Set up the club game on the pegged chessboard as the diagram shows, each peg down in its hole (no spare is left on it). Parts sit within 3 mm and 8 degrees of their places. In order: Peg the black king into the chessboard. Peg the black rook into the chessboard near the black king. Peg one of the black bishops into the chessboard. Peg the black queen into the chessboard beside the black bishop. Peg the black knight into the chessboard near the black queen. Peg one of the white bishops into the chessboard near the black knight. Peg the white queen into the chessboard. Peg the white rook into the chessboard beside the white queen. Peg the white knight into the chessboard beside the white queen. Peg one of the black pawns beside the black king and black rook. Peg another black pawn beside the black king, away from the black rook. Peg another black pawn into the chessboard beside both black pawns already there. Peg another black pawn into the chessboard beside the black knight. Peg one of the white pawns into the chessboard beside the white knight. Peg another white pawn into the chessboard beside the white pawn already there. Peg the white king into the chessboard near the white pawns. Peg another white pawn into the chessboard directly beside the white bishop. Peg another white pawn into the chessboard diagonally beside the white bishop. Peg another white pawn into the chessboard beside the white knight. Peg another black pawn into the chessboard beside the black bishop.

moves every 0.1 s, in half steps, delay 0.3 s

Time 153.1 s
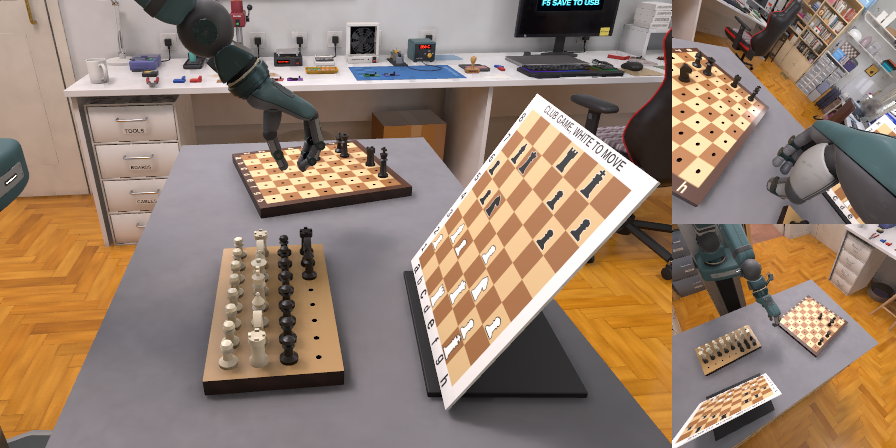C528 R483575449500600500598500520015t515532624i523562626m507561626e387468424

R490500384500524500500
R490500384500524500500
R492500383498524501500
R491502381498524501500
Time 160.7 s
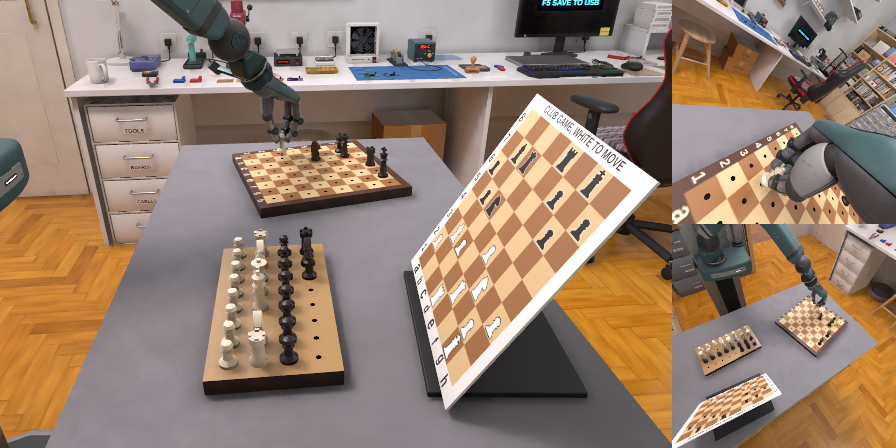C528 R472588521500600500578500563006t515535624i524557626m506556625e396484455

R499510498
R499510498
R500508500
R500506500
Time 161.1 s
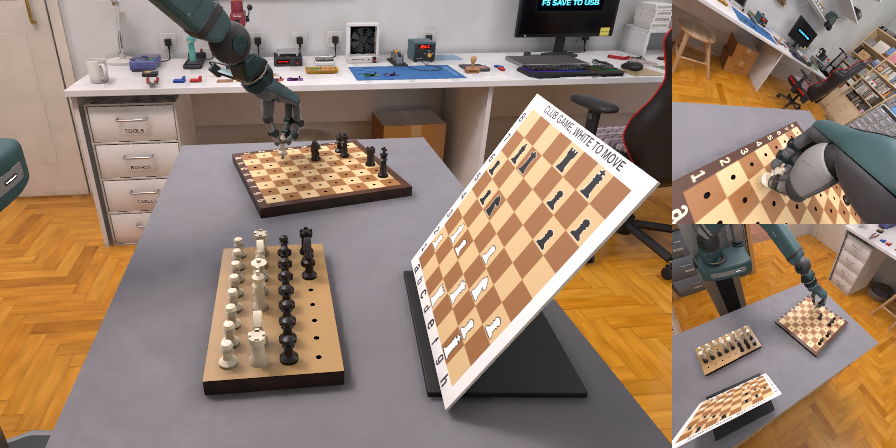C528 R472589521500600500578500563006t515535624i524557626m506556625e396485455

hold
hold
R498508497t501507498i499494498m500498499
R496512498t501510497i499493497m500497498
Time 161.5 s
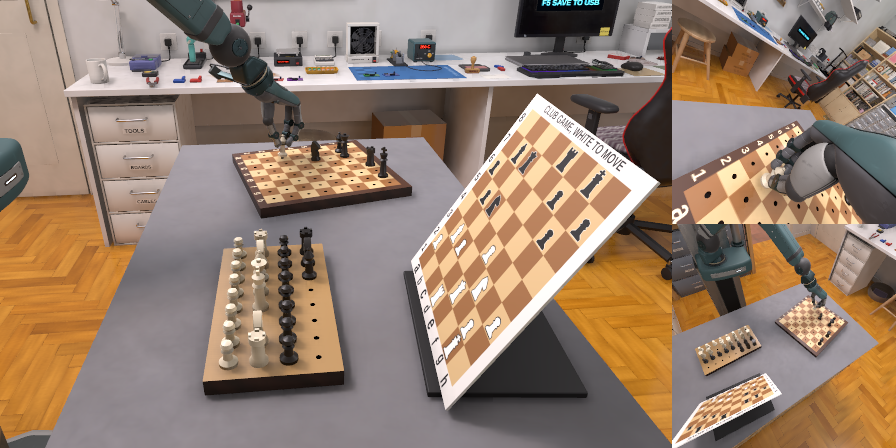C528 R472590521500600500578500563006t515536624i524556626m506556625e397485455

R496514498
R497514500m500497499
hold
hold
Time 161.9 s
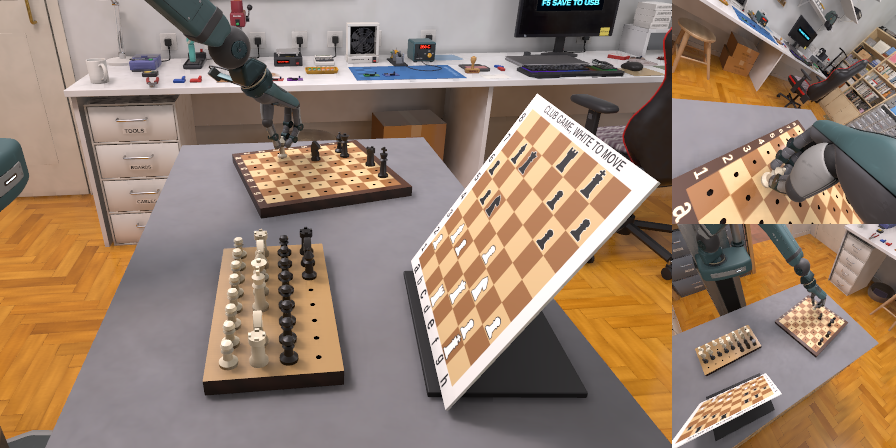C528 R472591521500600500578500563004t515536624i524555625m506556624e397486456

R499506498
R499502498t501507498i499497499
Rt500502500i500499500m500499500
Rt500499500i500501500m500501500
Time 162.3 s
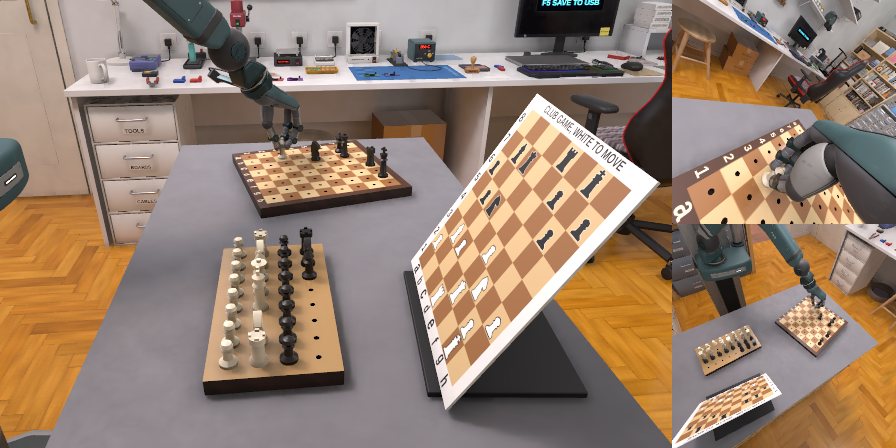C528 R472592521500600500578500563003t515536624i524554625m506555624e397486456

Rt500497500i500503500m500503500
R498502501t500495500i500505500m500506500
Rm500505500
Rt500498500i500503500
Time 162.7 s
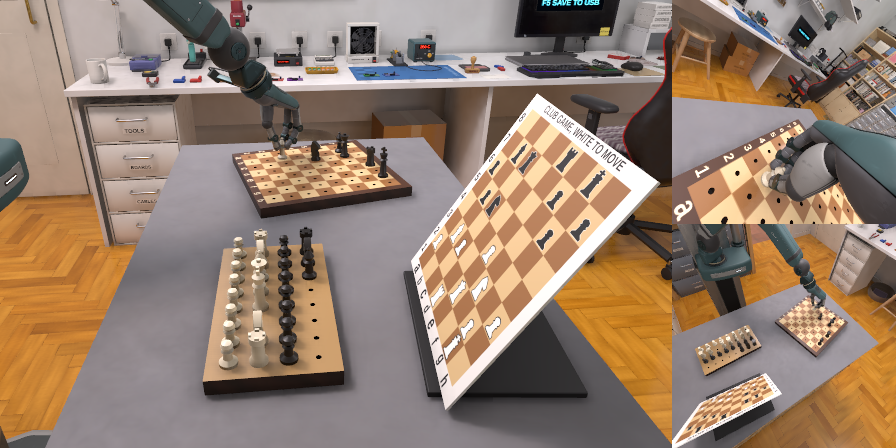C528 R472592521500600500578500563005t515535624i525555625m506556624e397486456

Ri500503500m500502500
Rt500499500i500503500m500502501
R500496497
R500488497i499502500
R499474498
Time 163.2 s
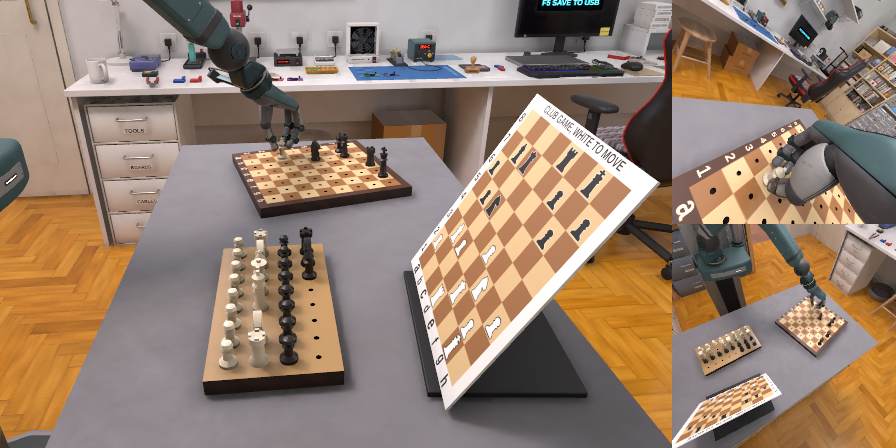C528 R471592521500600500578500563014t515531624i524560625m506561624e397486456

R500458500
R501438494
R500426480500502500500t501498500i500502500m501503500
R501444443500508500500
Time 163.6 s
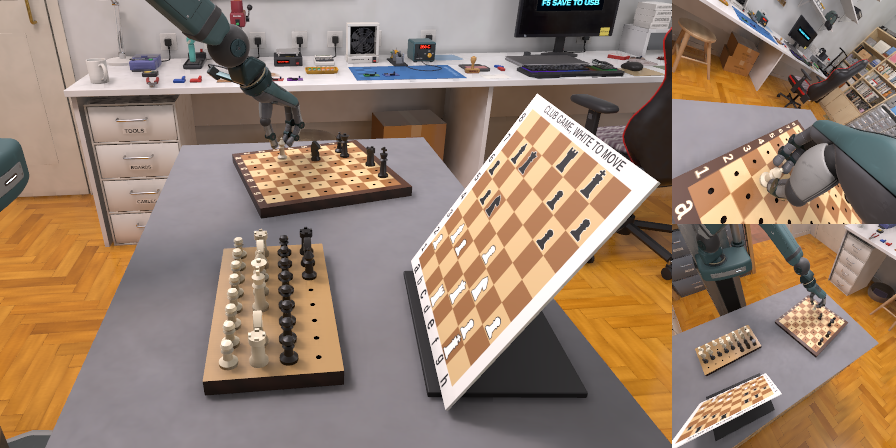C528 R472590520500600500578500563017t515531624i524563625m506563625e396484455

R503472409500514500500
R505490390500518500500t500499500
R504496386500518500500
R504498386498518501500
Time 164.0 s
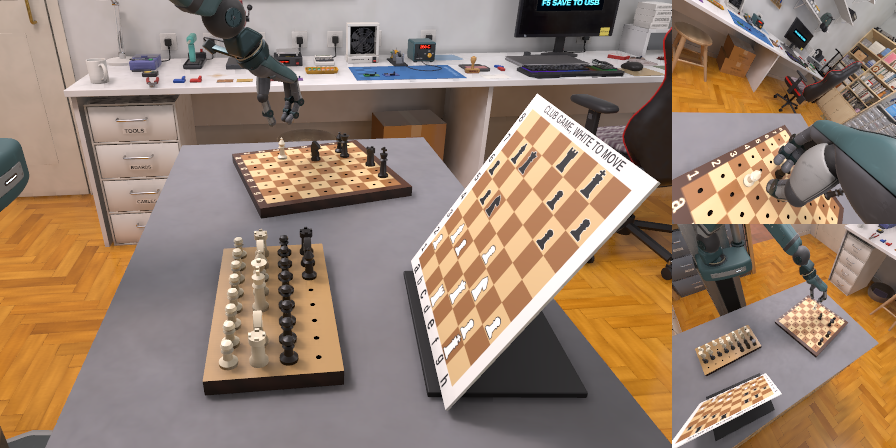C528 R471576515500600500580500561021t515529624i524565625m507565625e391478449

R506500385498520501500
R506502385498520501500
R506500385500520500500
R506500385500522500500
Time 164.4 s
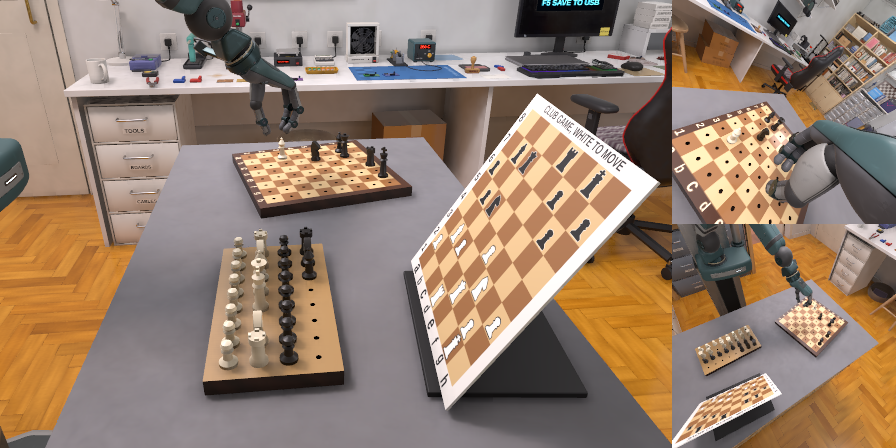C528 R472575495501600501586499551022t515529624i524565625m507566625e387471439

R505500383498522501500
R506500382498522501500
R506500382498524501500
R506500382500524500500
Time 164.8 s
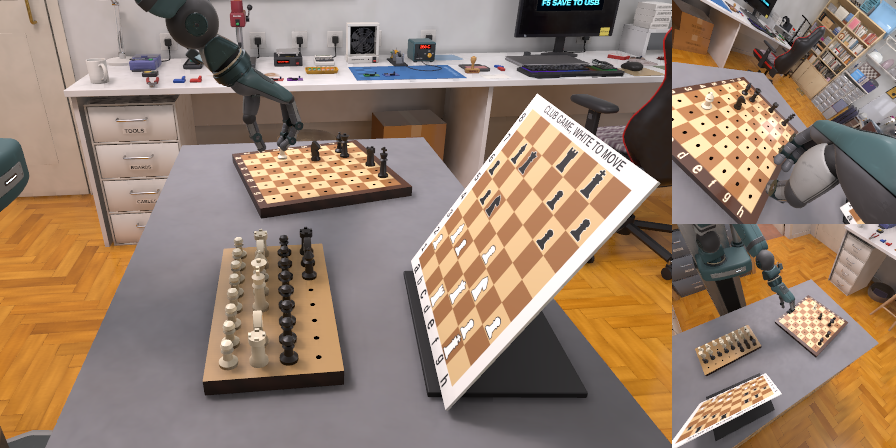C528 R473575468500600501594499535022t515528624i524565625m507566625e383467430

R506500382500524500500
R506500382500524500500
R506500382500526500500
R503500382498526501500
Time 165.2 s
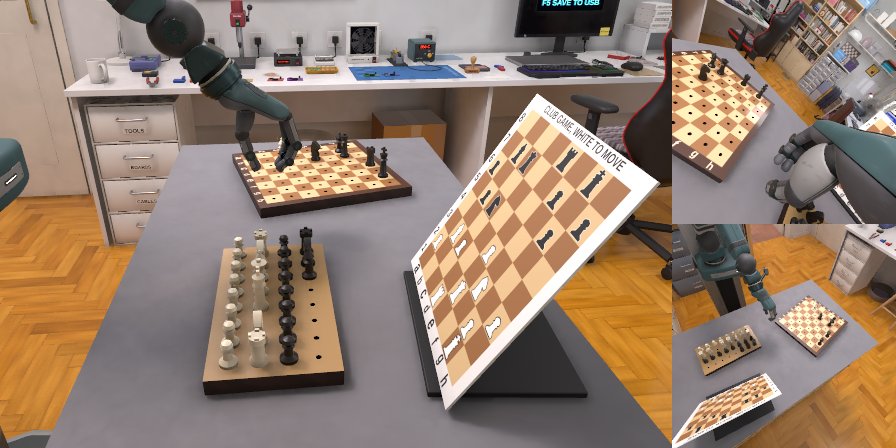C528 R473575445500600500598500518022t515528624i524565625m507566625e380465423

R503502382498524501500
R505504383497524500500
R505506388499524498500
R504508406500520500500
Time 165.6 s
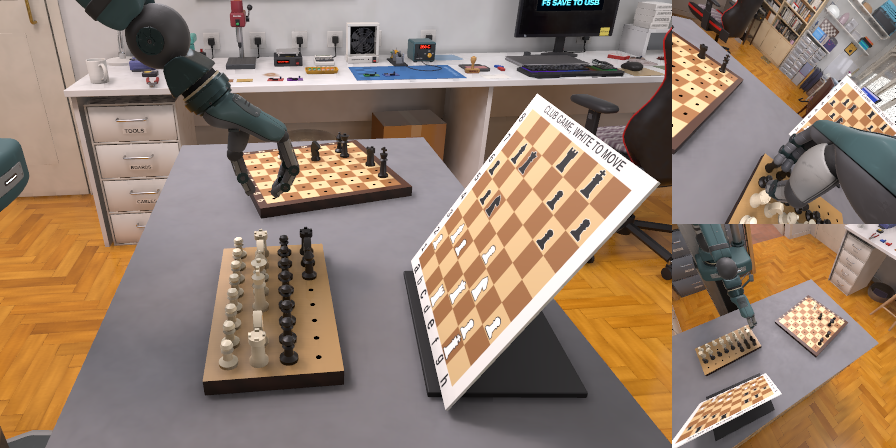C528 R474575421500600501600500500022t515528624i524565625m507566625e379464417

R502510427498514501500
R502516454498508501500
R501522477
R499516491
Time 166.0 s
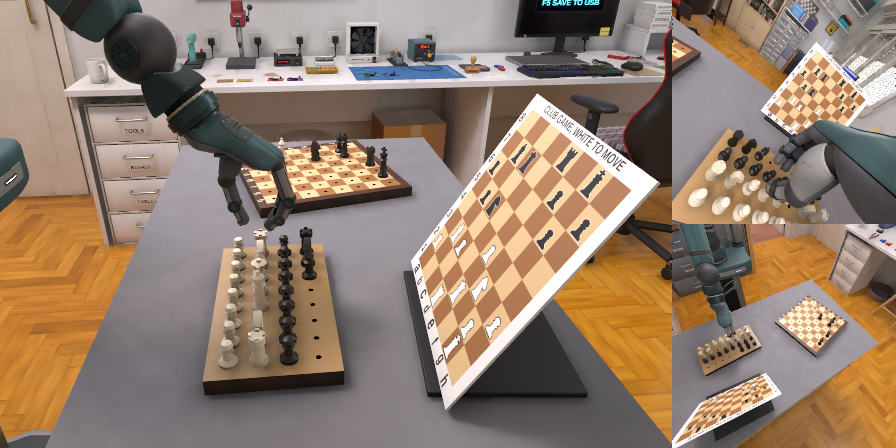C528 R475576399500600501599500483022t515528624i524565625m507566625e381465411

R499504496499500498500
R499500498
hold
R501502502
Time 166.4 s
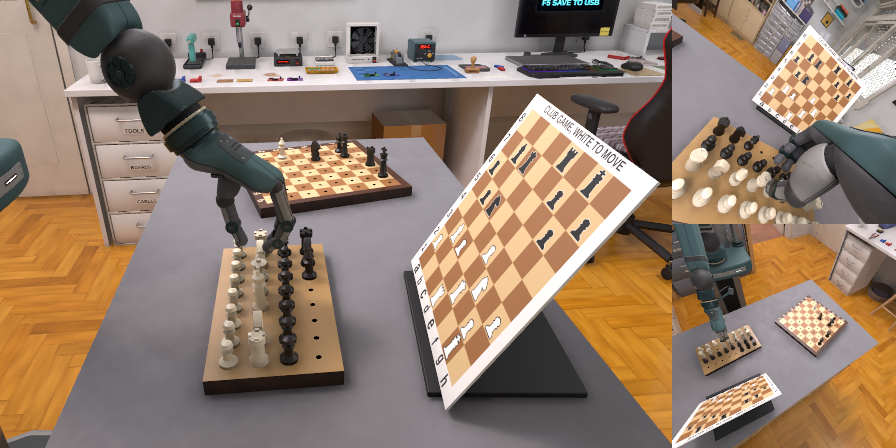C528 R475580393499600500598501479022t515528624i524565625m507566625e383466409

R501514502
R500528503
R501534502
R501532502
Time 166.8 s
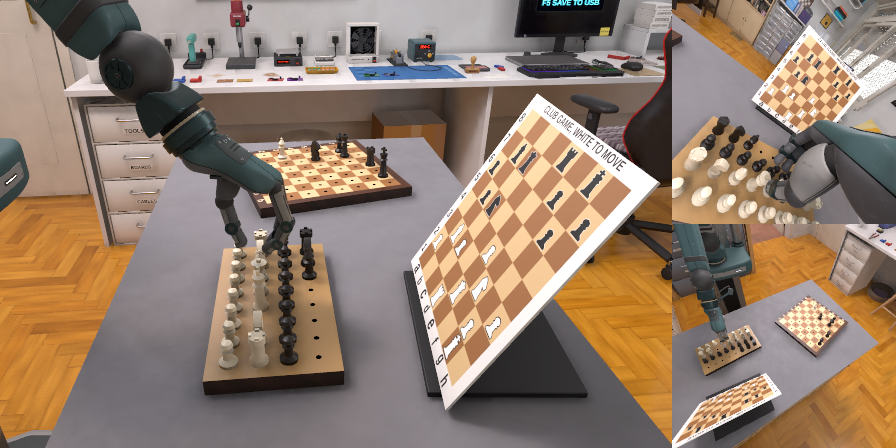C528 R475580393500600500598500479022t515528624i524565625m507566625e383466409

R500528500
R500522500
R500512500
hold
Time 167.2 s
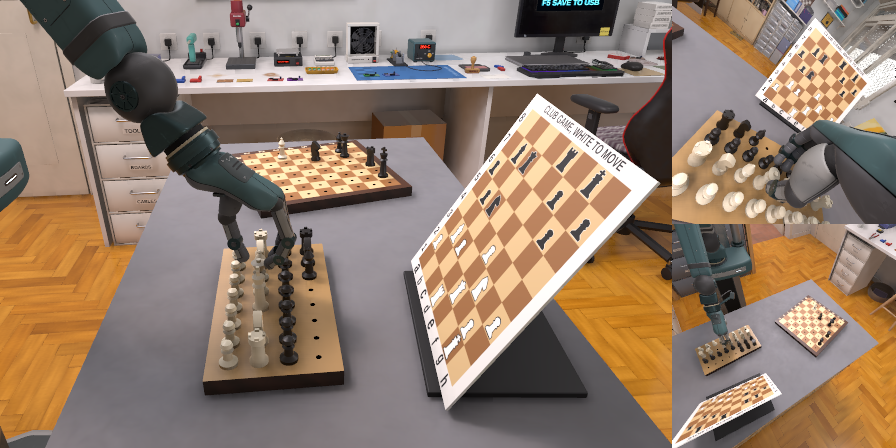C528 R475586394500600500598500480022t515528624i524565625m507566625e388469408

hold
Rt500505500i500496500m500495500
hold
Ri500496500m500495500
Rt500504500i500496500m500495500
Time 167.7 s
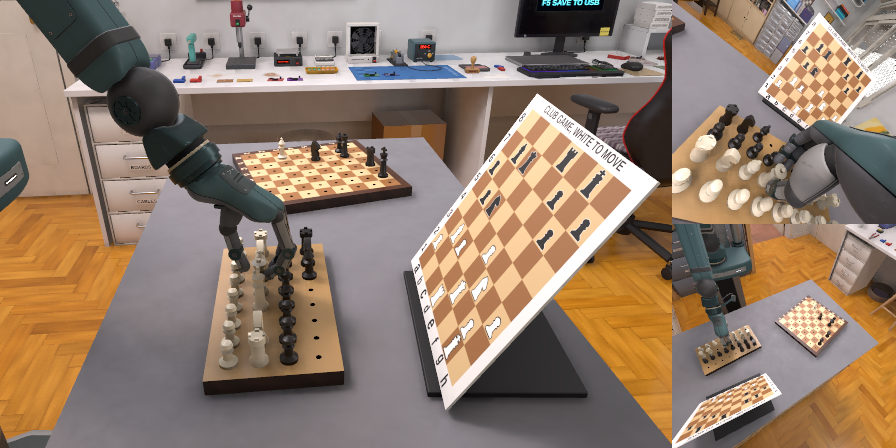C528 R475589394500600500598500480022t515528624i524565625m507566625e390470408

Ri500496500m500495500
Rt500504500i500496500m500495500
Rt500499500i500501500
Rt500504499i500499500m499499499
